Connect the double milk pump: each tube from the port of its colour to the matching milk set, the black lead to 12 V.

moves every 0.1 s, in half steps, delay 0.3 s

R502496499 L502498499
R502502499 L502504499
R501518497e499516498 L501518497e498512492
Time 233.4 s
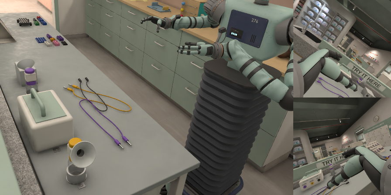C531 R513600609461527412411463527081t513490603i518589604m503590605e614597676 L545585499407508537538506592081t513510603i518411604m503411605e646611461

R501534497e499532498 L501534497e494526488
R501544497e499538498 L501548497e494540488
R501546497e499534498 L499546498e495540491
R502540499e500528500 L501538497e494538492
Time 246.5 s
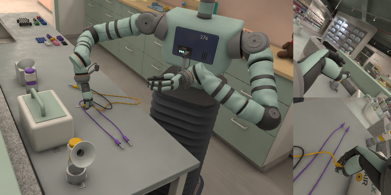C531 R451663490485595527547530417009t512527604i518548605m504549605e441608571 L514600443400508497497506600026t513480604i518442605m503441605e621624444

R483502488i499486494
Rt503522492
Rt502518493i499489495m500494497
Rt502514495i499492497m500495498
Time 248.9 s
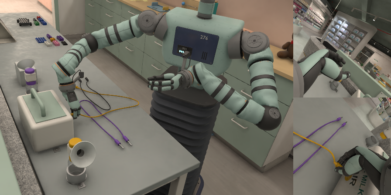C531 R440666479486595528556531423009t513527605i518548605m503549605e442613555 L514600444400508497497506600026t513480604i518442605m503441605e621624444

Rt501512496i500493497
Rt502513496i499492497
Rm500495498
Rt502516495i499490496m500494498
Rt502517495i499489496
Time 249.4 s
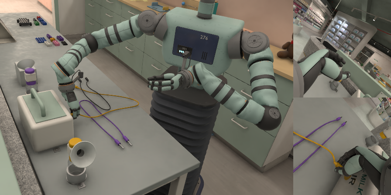C531 R440666479486595528556531423009t513526605i518548605m504549605e442613555 L514600444400508497497506600026t513480604i518442605m503441605e621624444

hold
Rt502516495i499490496
Rt502519494i500488495m500493497
Rt505534482i499478488m501488493
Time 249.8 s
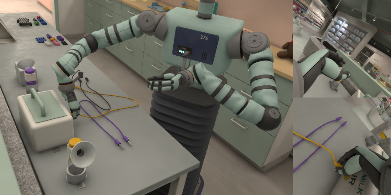C531 R440666479486595528556531423009t513527605i517548605m504549605e442613555 L514600443400508497497506600026t513480604i518442605m503441605e621624444

Rt508546466i499468478m501482489
Rt509547463i498468477m501481488
R502496499t508547464i497467477
R496496497499496498500
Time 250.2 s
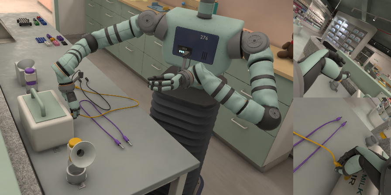C531 R440666479486595528556531423007t513528605i518547605m505548605e442613555 L514600444400508497497506600026t513480604i518442605m503441605e621624444

R493496495501492497500
R492498493502492499500
R487498493500494500500
R484496490500496500500
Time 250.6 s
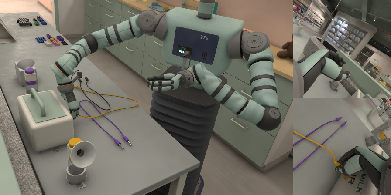C531 R439666478486595528558530425007t514529604i518548605m503548605e442613553 L514600444400508497497506600026t513480604i518442605m503441605e621624444

R484496490
R490498494500498500500
hold
hold
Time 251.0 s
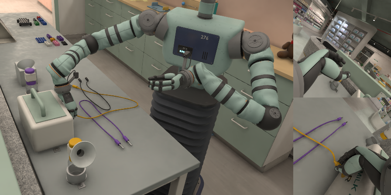C531 R437666477486595528561530427006t516529604i518548605m503547604e442613550 L515600444400508497497506600026t513480604i518442605m503441605e621624444

Ri497466475
hold
hold
hold
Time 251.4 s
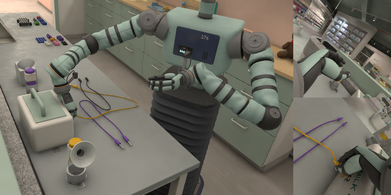C531 R437666477486595528562530428006t516529604i518548605m503547604e442613550 L515600444400508497497506600026t513480604i518442605m503441605e621624444

R497496499t500528487i498480490m501490495
R501496502t500501500i500499500m500499500
R505496504493498508500t500499500i500501500m500501500
R505496506485494519500t500499500i500502500m500502500
R509496509481492525500t500499499i500502499m500502499
R513496512479492529500t500499499i500502499m500503499
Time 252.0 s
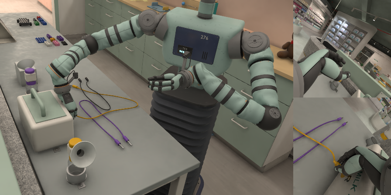C531 R437666477485595527562530427009t516527605i518549605m503548605e442613550 L514600443400508497497506600026t513480604i518442605m503441605e621624444

R512498510477492530500t499496499i500506500m500506500e509518545
R512498510478490527500t498497500e513522543
R511498508478490527500i499503501m500503501
R511500508479492529500t498500500
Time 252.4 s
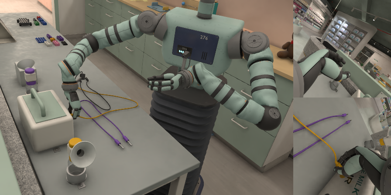C531 R438666478465593512560532426014t516525604i518552605m503551604e442614559 L514600444400508497497506600026t513480604i518442605m503441605e621624444

R511500508479492529500t498501500
R511500508477490530500
R509500509477490530500
R509500509479492529500
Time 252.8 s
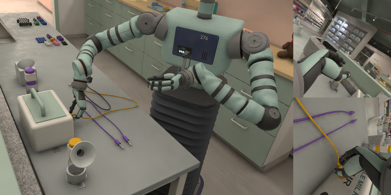C531 R439666479444582492558532425020t514523604i518556606m503555605e446620571 L514600443400508497497506600026t513480604i518442605m503441605e621624444

R511500508479492529500
R509500509477492530500
R509500509477492530500
R509502509479490529500
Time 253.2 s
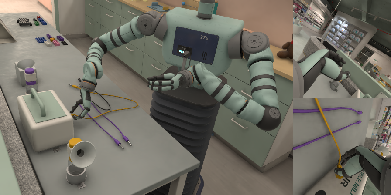C531 R440666480429565475556532424019t513523604i517556606m503555605e452625580 L514600444400508497497506600026t513480604i518442605m503441605e621624444

R508502507481492525500
R507500505486494521500
R505498504491496513500
Ri500499499
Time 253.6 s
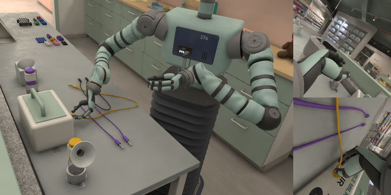C531 R441667481420547462555531422019t513523604i517556606m503555605e459630586 L514600444400508497497506600026t513480604i518442605m503441605e621624444

hold
hold
Ri501499500
R503496501
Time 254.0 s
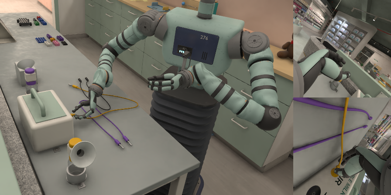C531 R442667481418538458554531422019t513523604i517555605m503555605e463633589 L514600443400508497497506600026t513480604i518442605m503441605e621624444

hold
hold
Rt500505500i499494500m500494500
Rt500511500i499491500m501484494
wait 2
Rt500506499i500495499
Rt501510498
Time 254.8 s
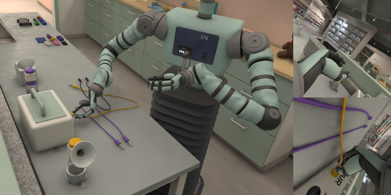C531 R442667481418538458554531422004t513530605i518551606m504542601e463633589 L514600443400508497497506600026t513480604i518442605m503441605e621624444

Rt501513496
Rt501515495
Rt502516494
Rt502516493
Rt501516492
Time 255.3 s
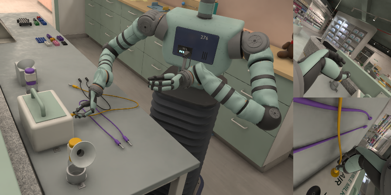C531 R442667482418538458554531422000t513533605i518550606m504539599e463633589 L514600444400508497497506600026t513480604i518442605m503441605e621624444

Rt501514492
Rt500512493
Rt498507496
Rt497503499
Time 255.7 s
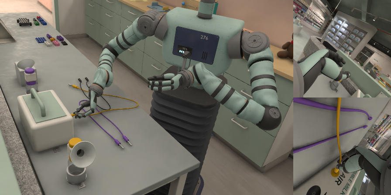C531 R442667482418538458554531422000t514537604i518552607m504540599e463633589 L514600444400508497497506600026t513480604i518442605m503441605e621624444

R493498495t496500501
R487498491t494496503
R480498488500500500500t493493504
R474500484t491488504
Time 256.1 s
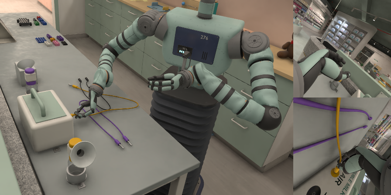C531 R442667482418538458554531422000t514539602i518552607m504540599e464633589 L514600444400508497497506600026t513480604i518442605m503441605e621624444

R469502480t489483503
R465504475t487477502
R462506474t485471501
R469504480t486474499
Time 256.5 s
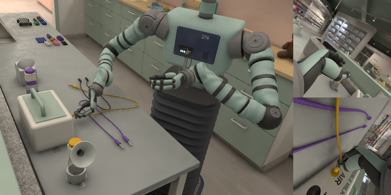C531 R442666482418539458555530422000t516541604i519554607m504540599e462632588 L516599445400508497497507600026t513480604i518442605m503441605e621624444

R469502482t485471498
R465500484t484475499
Rt489485498
R487500497t494496498i500497499m499503504
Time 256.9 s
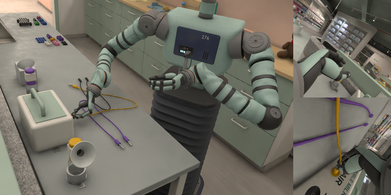C531 R440667479418539458555531422000t514532602i518548606m504539599e461632586 L516599444400508497497506600026t513480604i518442605m503441605e621624444

Ri500494498m499507507
Ri499492497m498510509
Rt499500500i499490497m498513510
Ri498487496m499515509
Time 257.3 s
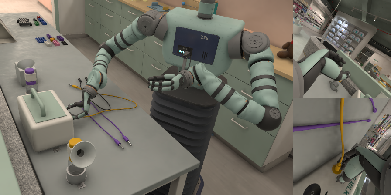C531 R436667477418539458555531422020t497510601i518548606m504536596e459632584 L514600443400508497497506600026t513480604i518442605m503441605e621624444

Ri498484495m501516508
Ri498483494m503516506
Rm503516505
Rm503515504
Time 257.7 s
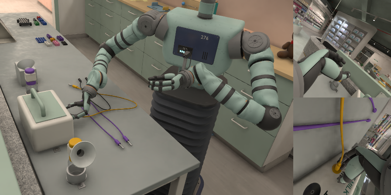C531 R436666477418538458554531422021t496510601i518549606m504538600e459631584 L515600444400508497497506600026t513480604i518442605m503441605e621624444

Ri503487495m501509502
R498496505i502497499m499496498
R502492504t500501500i500502500m499491497
Rt500503500i499502501
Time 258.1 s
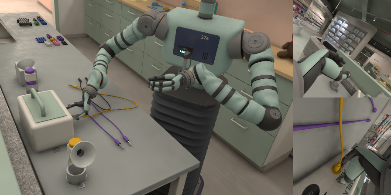C531 R436667476418539458555531422024t496510601i513546606m505548603e459632584 L515600443400508497497506600026t513480604i518442605m503441605e621624444

R505496504t500504500i499500500
R514498513t500505500
R523500522t500505500m500495498
R524500526t500505501m500494498
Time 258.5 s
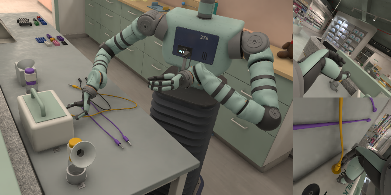C531 R436666476418539458554531422023t496511601i515548607m505544602e459632584 L514600444400508497497506600026t513480604i518442605m503441605e621624444

R523500524t500505500i500499500
R517500516t507505502i501502499m500505501
Rt512505502i502505498m499512503
Rt513504503i502507497m499513504
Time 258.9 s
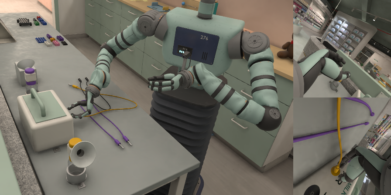C531 R440666479418538458554531422016t496516601i514548607m505542601e462632587 L514600443400508497497506600026t513480604i518442605m503441605e621624444

Rt510503502i503505497m499509503
Rt506502501i503503497m499505502
Ri503501499m500503501
Rt502501500i501499501
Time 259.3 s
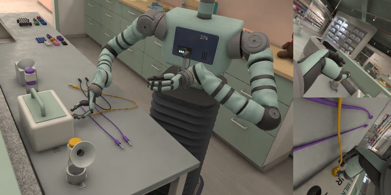C531 R441667481418539458554531422019t507522604i516556605m504551604e463633589 L514600444400508497497506600026t513480604i518442605m503441605e621624444

R503496501i500498502m500501500
hold
Ri499498501
Rt501507500i499493500m500494500
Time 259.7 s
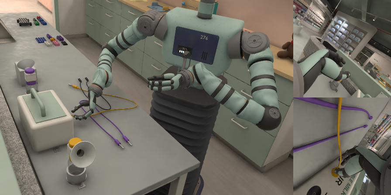C531 R441667481418539458554531422020t512523605i519558604m504555605e463633589 L514600444400508497497506600026t513480604i518442605m503441605e621624444

Rt501511499i499489500m500484494
hold
hold
Ri500496499
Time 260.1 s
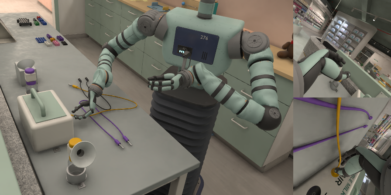C531 R442667481418539458554531422014t513526605i518554606m503552605e463633589 L514600444400508497497506600026t513480604i518442605m503441605e621624444

hold
hold
hold
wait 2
R492498497
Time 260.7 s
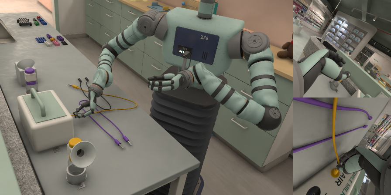C531 R442667481418539458555531422000t513534604i518548606m503540600e463633589 L514600443400508497497506600026t513480604i518442605m503441605e621624444

R485498492
R481496489
R481498489
R483498488
R483498488t496502500
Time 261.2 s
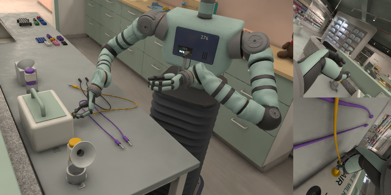C531 R440667480418539458555531422000t513534604i518548606m503540600e462633588 L515600444400508497497506600026t513480604i518442605m503441605e621624444

R487498491t494504500m501501501
R487498491t493506499i500497500m501502502
Rt491508498i500495499m502503503
Rt489509496i499493498m502503503
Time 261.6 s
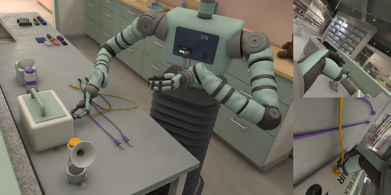C531 R438667479418539458555531422000t515533605i518548606m504538598e460632586 L515600444400508497497506600026t513480604i518442605m503441605e621624444

Rt487510494i499491497m501503503
hold
Rt496502498i499497499m499501500
Rt495504498i499497499m498502501
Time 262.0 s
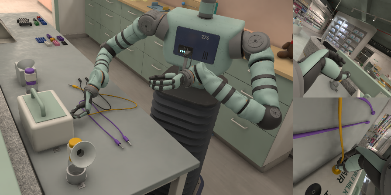C531 R438666478418539458554531422000t516533605i518547606m505538599e460632585 L515600444400508497497506600026t513480604i518442605m503441605e621624444

Rt493506497i498496498
R487500491t491508496i498495497m498504503
Rt490510496i499494497m498506505
Rt489512495i500493497m498507506
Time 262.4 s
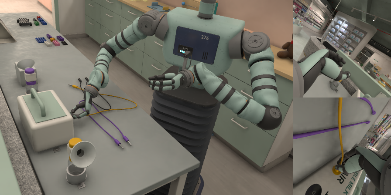C531 R438667478418539458554531422000t515532604i518547606m504537598e460632585 L515600444400508497497506600026t513480604i518442605m503441605e621624444

hold
L499496494498500501500
L503484487494500505500
L505470479486500512500e514508506
Re498502492 L513458473477500516500e522514513
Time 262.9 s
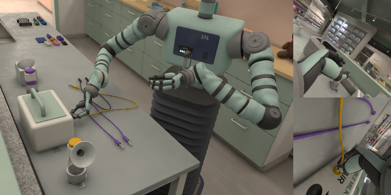C531 R438667479418539458554531422000t513533604i517547605m503538598e460632585 L515599444400508497497507600026t513480604i518442605m503441605e621624444

L523448470470500520500e531516516
L532442470460502523500e538518517
L540442473451502518500e545520522
L546448476444502513500e548520527
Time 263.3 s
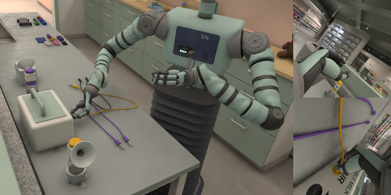C531 R438667479418539458554531422000t513533604i517547605m503538598e461632586 L518592440400498496496520598026t513480604i518442605m503441605e624625445

Rt500502500i501498501m501502502 L552460483436502506500e555520533
Rt500503500i502497501m501503503 L554484491432502494500e557520536
Rt499505499i502495500m502503504 L551510494431502479500e558518540
Rt495507498i500493498m503505505 L547538492432500463500
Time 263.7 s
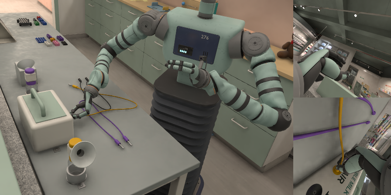C531 R438667479418539458554531422000t514533604i517547605m504538598e461632586 L529578436401486503494561579026t513480604i518442605m503441605e637629451

Rt492509497i499492497m502507506 L545568484436498449500
Rt489511495m501508505 L549594473443496437500e556510548
L561614462451492426500e557502545
L577624449461488419500e557494541
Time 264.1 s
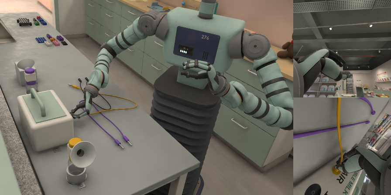C531 R438666478418539458554531422000t517532605i520547607m505537599e461632585 L540585435401509505510589544026t513480604i518442605m503441605e648630457

L593626441471484416500e552488536
L610618437481480418500e547484535
L620602441487478421500e543482532
L621584447491478429500e536482527
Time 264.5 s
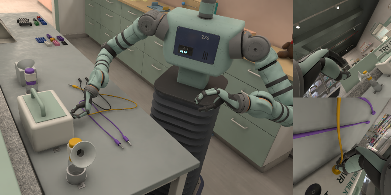C531 R438667478418539458554531422000t515533605i520546606m505538599e461632585 L560615423426565484563576516026t513480604i518442605m503441605e663631469

L615566457495480437500e531484520
L600546467496482448500e524486517
L576528477498484461500e517488512
L546514485501488475500e510490506
